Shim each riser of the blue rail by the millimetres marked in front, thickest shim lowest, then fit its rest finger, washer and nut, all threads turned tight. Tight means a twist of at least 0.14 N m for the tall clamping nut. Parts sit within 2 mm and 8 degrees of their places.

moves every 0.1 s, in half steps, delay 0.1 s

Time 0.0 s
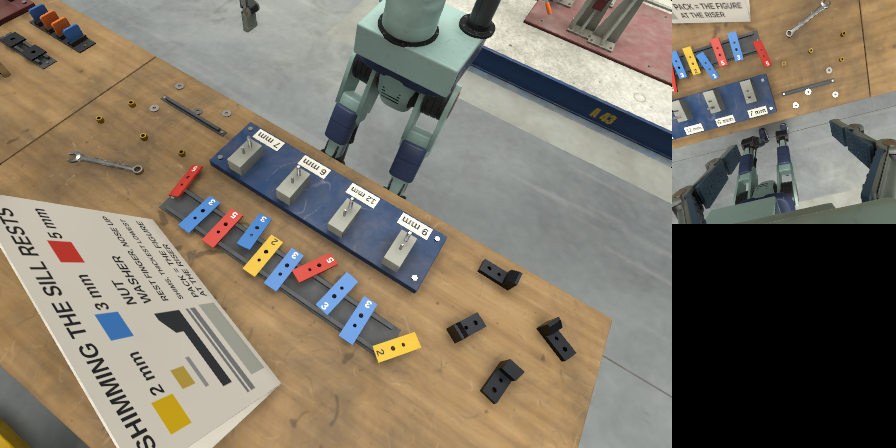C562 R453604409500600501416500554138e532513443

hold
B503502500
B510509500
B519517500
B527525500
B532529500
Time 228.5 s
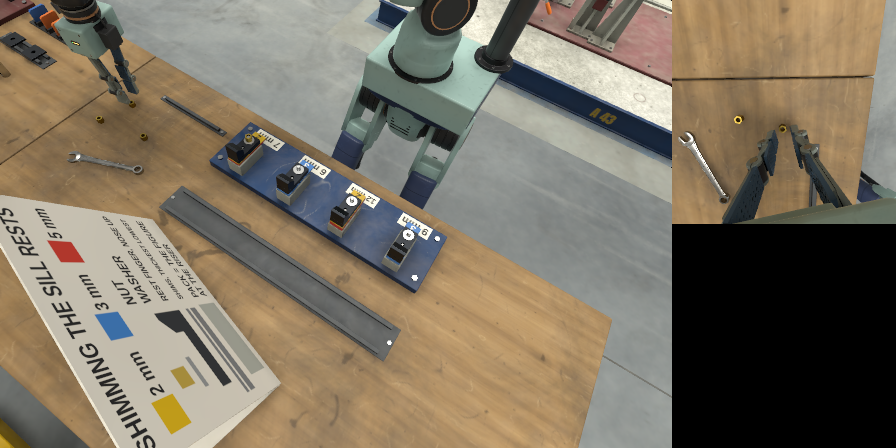C562 R387663418502600500531499595024e472571417

R498500499
hold
hold
hold
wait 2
R500508500499508502500
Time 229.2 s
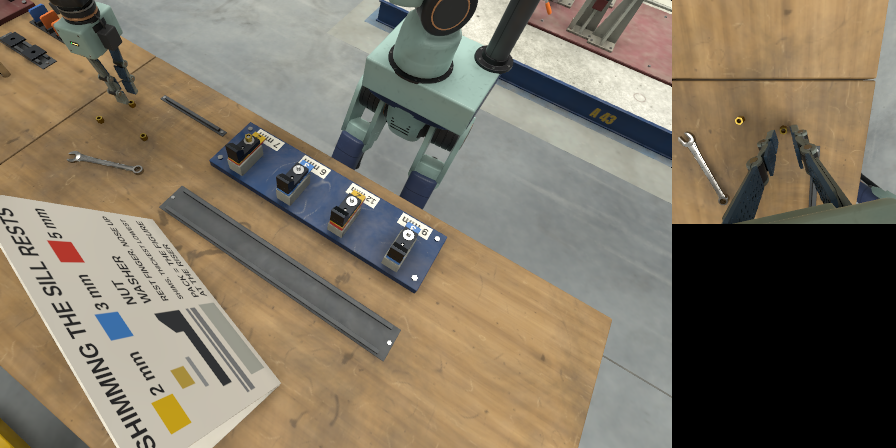C562 R387663418501600500531499595024e472571417

R498518499499516502500
R498524499500514500500
R499526497500508500500
R500522500
R500518500
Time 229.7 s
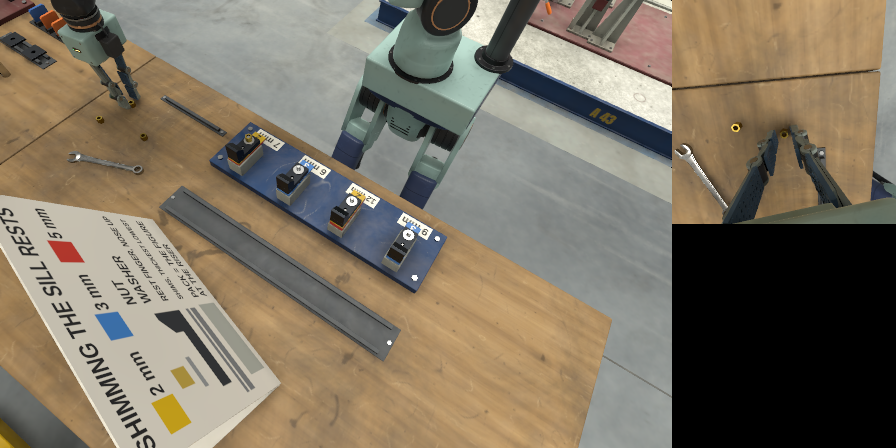C562 R387668418501600500540500592024e472573416

R500512500
R500508500
hold
R500508500500500500490
R500508500500500500490
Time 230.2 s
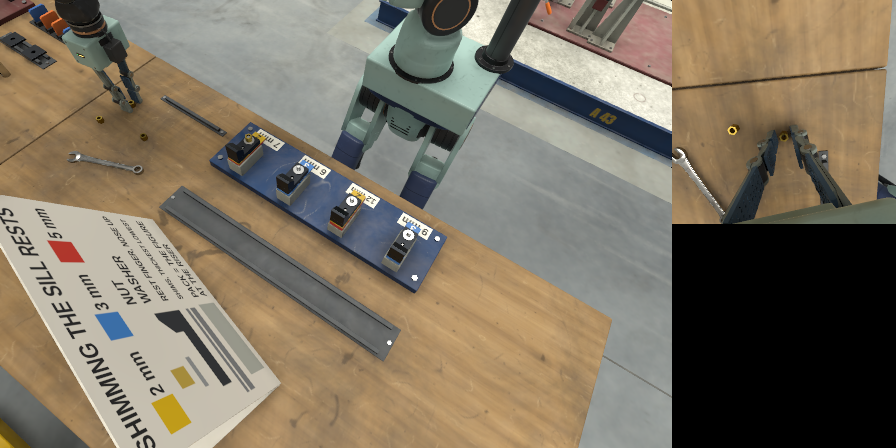C562 R387669418500600500540500592024e471574416

R500508500500500500490
R499506497498500499494
hold
hold
hold
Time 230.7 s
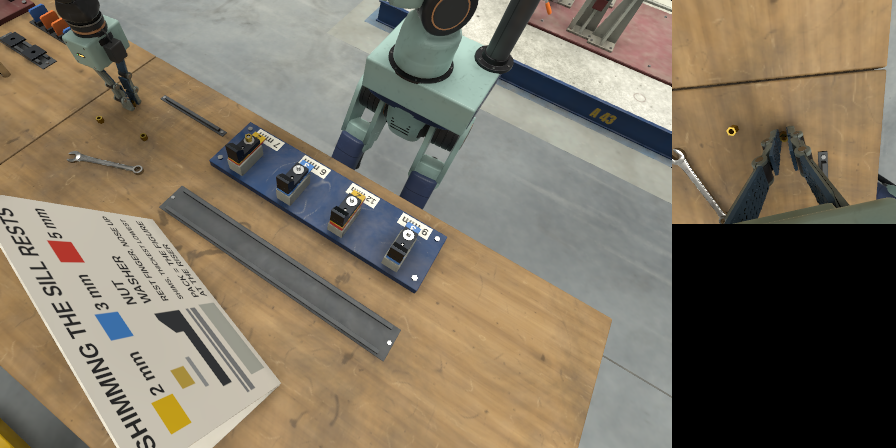C562 R387670418501600500540500592013e471574416

hold
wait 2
R499496497
R502482496500498500500
R512460492500490500500
R525444487500478500500
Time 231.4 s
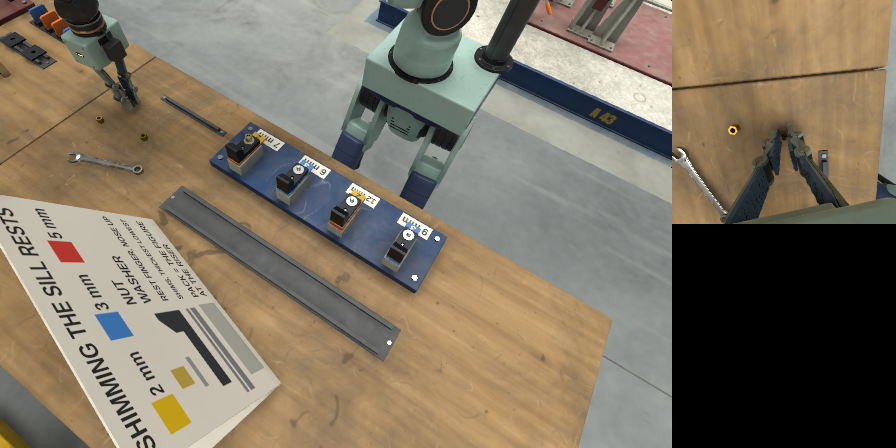C562 R387667418500600500538500592012e473570416

R545448476500460500500
R562458466501442498500
R574466458501432498500
R580472455501430498500
R581476458501428498500
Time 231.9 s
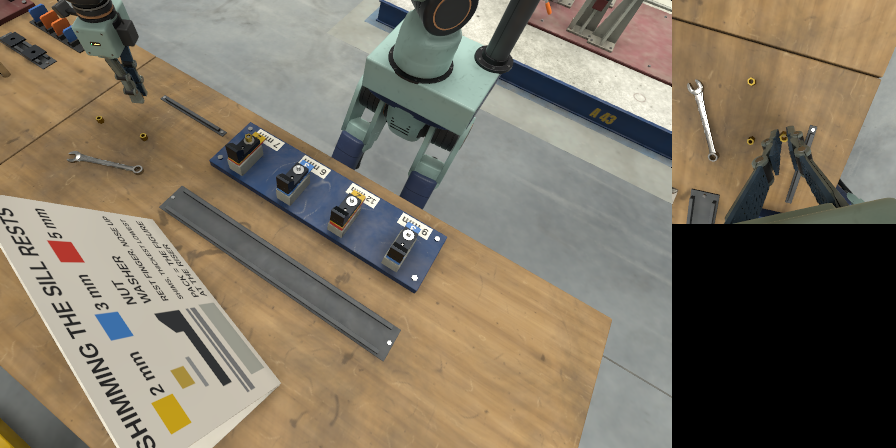C562 R402655409500600500492500600012e485548412

R579476457501426498500
R579474457501428498500
R580474455501428498500
R580474455501428498500
R580476455501428498500
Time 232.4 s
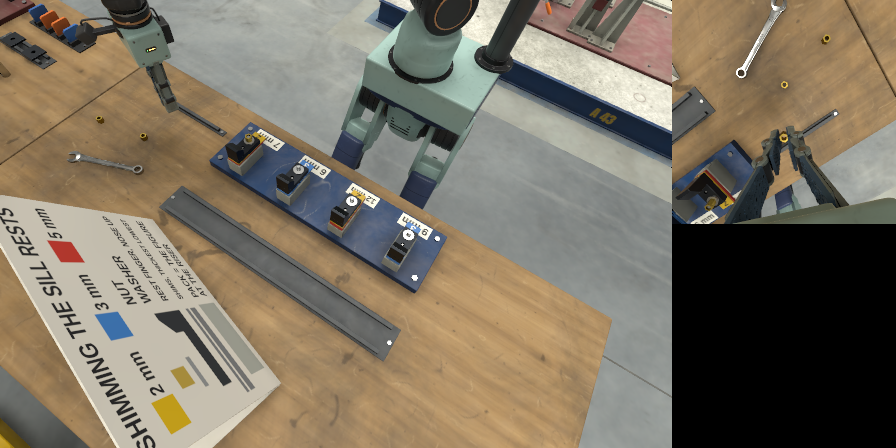C562 R424648397500600500431500572012e500531412

R580476455499426497500
R580474455499428497500
R579476457501428498500
R579478457500428500500
R580480455500428500500
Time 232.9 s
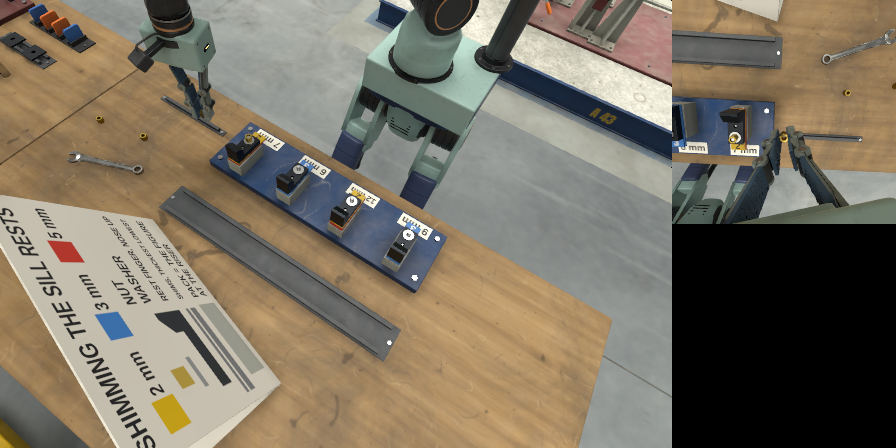C562 R445642385500600500401500511012e514521415

R580486455501428498500
R580494455501428498500
R580498455501430498500
R582500454501428498500
R582500454501428498500
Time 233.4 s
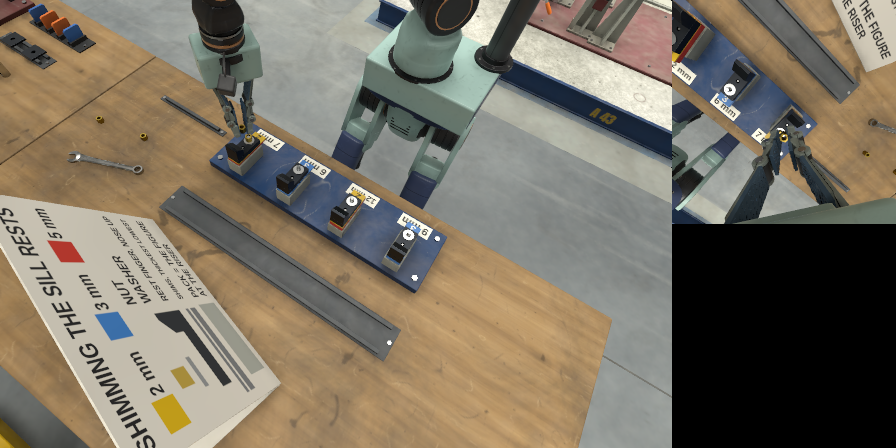C562 R467639373500600501416500446012e526516415

R580502454499428497500e524490506
R580502454498428499500e520492504
R581502456500428500500
R582502454501428498500
R582504454501426498500
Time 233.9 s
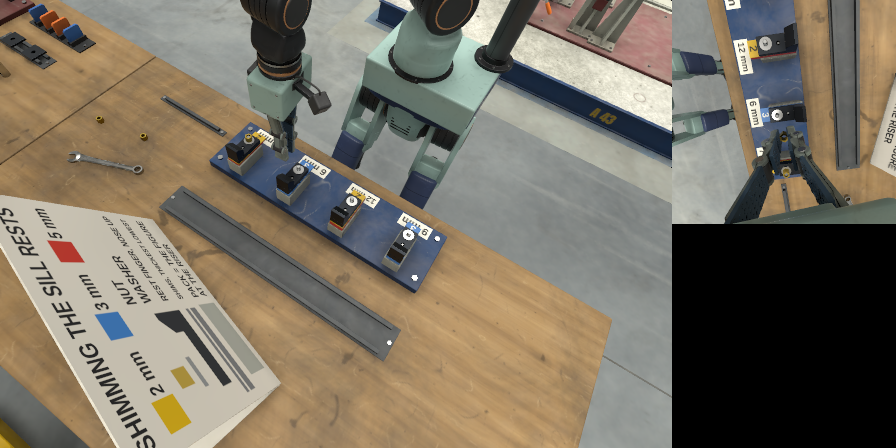C562 R489639361499600500469500405012e532513415

R580506454499428497500
R580508454498428499500
R580510455500430500500
R571514461501436498500
R560518467499446497500
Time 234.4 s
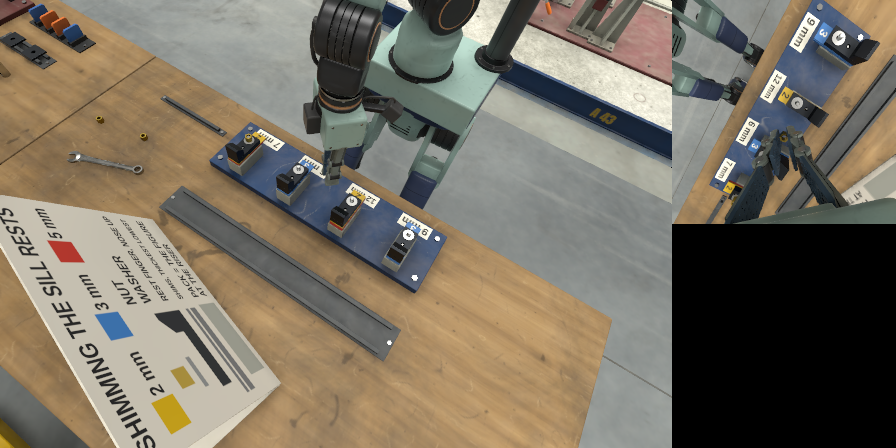C562 R511641348499600500536501407012e533514411

R540520478498466499500
R520518489498484499500
R509510495
R501504498500498500500
hold
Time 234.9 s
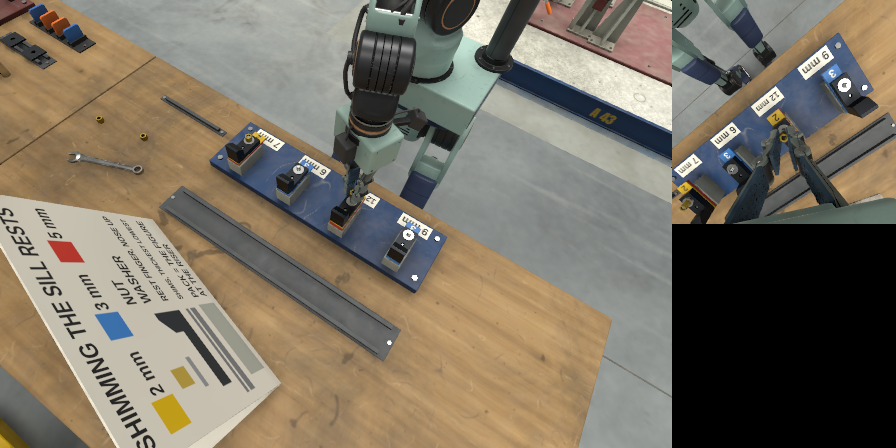C562 R519645344500600500556500417012e531515408

hold
hold
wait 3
R499504502
R499508502
R499510502
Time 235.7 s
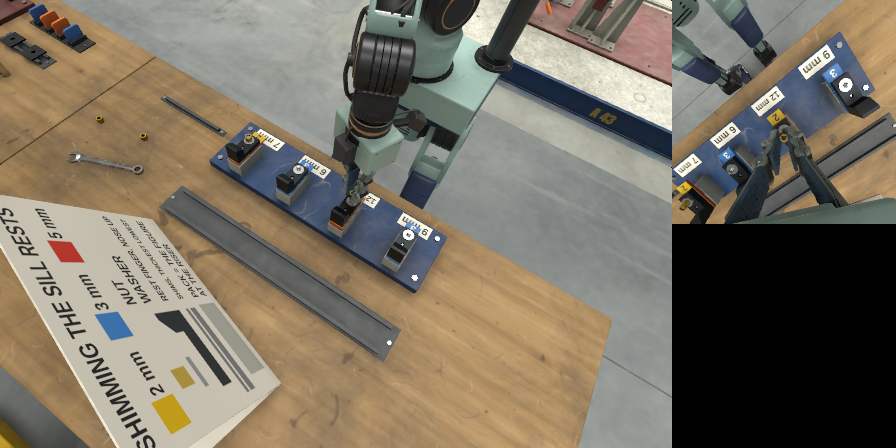C562 R519646344500600500556500417012e531515407

R500510500
R500510500
R500508500
R500508500
R500508500
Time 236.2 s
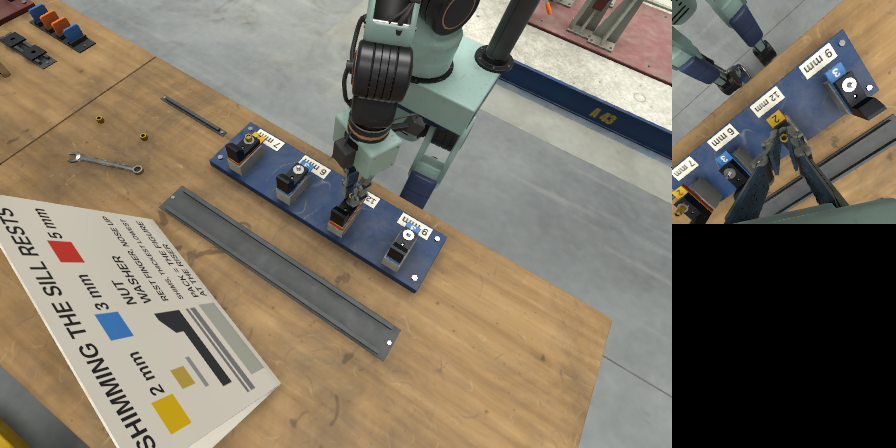C562 R519649344500600500556500417013e529516406

hold
hold
R499502502500550500500
R499502502500602500500
R499502502500620500500
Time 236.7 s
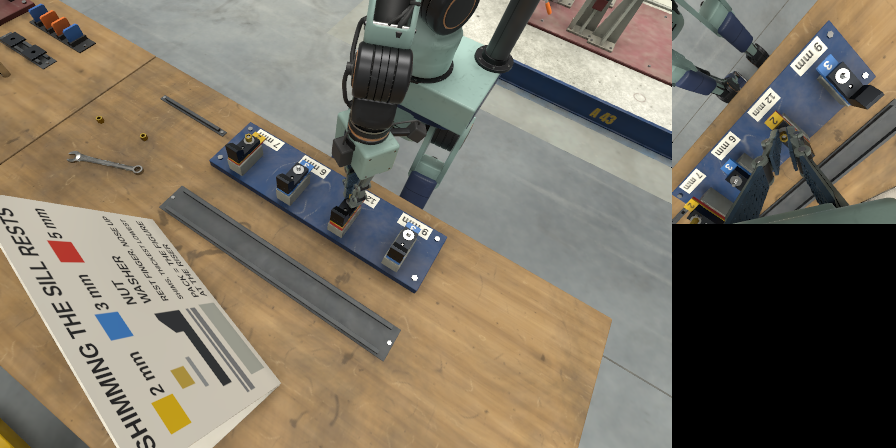C562 R519649344500600500523500403012e531516405

R499502502498620499500
R499502502498622499500
R499502502501624498500
R498502504501620498500
R498502504500620500500
